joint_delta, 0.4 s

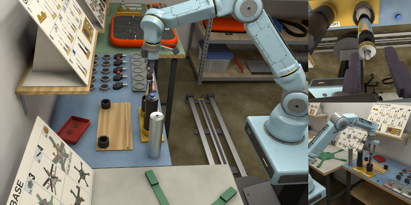R joints 31 37 24 76 -39 83 -37, 616 -165 254, 0 0 -100, 13 -99 -1, 33. Torso joints 470. Camera 740 858 848, -11 -80 -59, -99 10 6

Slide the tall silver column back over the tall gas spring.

R473478520486482548516530
